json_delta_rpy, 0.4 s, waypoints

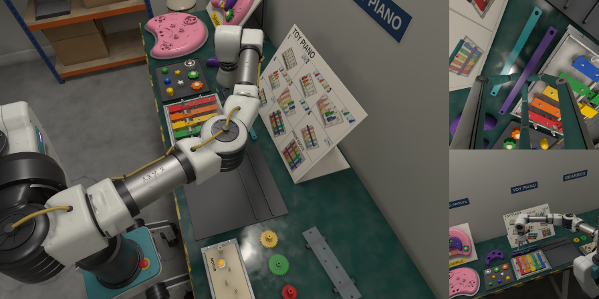R 611 167 28, 0 0 -100, -98 18 0, 15, tips 0 -17 199, 9 8 198, -10 8 198. Base. Camera 304 -490 812, 22 54 -82, 90 -44 -5

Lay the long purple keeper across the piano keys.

{"arm": {"position": {"x": -85.0, "y": 11.4, "z": 42.3}, "grip": 0.00, "thumb": {"thumb_x": 0.0, "thumb_y": 8.4, "thumb_z": -2.4}, "index": {"index_x": -4.5, "index_y": -5.2, "index_z": -2.0}, "middle": {"middle_x": 4.6, "middle_y": -5.2, "middle_z": -2.0}}}
